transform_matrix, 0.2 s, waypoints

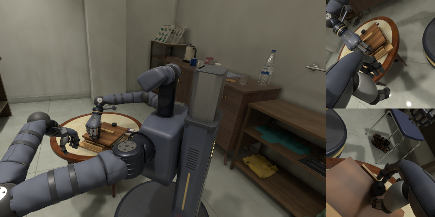R 527 -63 549, -1 0 -100, -34 94 0, 42, tips 15 18 125, 23 75 125, 6 75 125, -10 40 66, -21 39 60. L 432 183 647, 0 0 -100, -10 99 0, 36, tips 15 -21 124, 21 -72 126, 4 -72 126, -12 -73 122, -28 -75 109. Base. Camera -225 621 1199, 38 -83 -41, -89 -45 9
right matrix: -0.939 -0.344 -0.010 0.527 -0.344 0.939 -0.001 -0.063 0.009 0.003 -1.000 0.549; gripper: 0.042; thumb: 0.015 0.018 0.125; index: 0.023 0.075 0.125; middle: 0.006 0.075 0.125; ring: -0.010 0.040 0.066; little: -0.021 0.039 0.060
left matrix: -0.995 -0.101 0.002 0.432 -0.101 0.995 0.002 0.183 -0.002 0.002 -1.000 0.647; gripper: 0.036; thumb: 0.015 -0.021 0.124; index: 0.021 -0.072 0.126; middle: 0.004 -0.072 0.126; ring: -0.012 -0.073 0.122; little: -0.028 -0.075 0.109
base: 0.000 0.000 0.000

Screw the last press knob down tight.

right matrix: -0.687 -0.727 -0.008 0.526 -0.727 0.687 0.002 -0.061 0.004 0.007 -1.000 0.549; gripper: 0.039; thumb: 0.015 0.022 0.125; index: 0.023 0.072 0.125; middle: 0.006 0.071 0.125
left index: 0.021 -0.073 0.126; ring: -0.012 -0.072 0.122
